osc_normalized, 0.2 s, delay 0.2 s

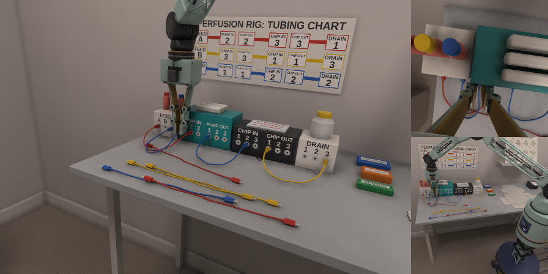R 851 -537 60, 0 -1 -100, -100 -1 0, 12. Base. Camera 358 258 343, 42 -85 -32, -89 -45 6

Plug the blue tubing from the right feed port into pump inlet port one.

[0.000, -0.018, 0.001, -0.021, 0.002, 0.001, 0.99, 0.000, 0.000, 0.000]
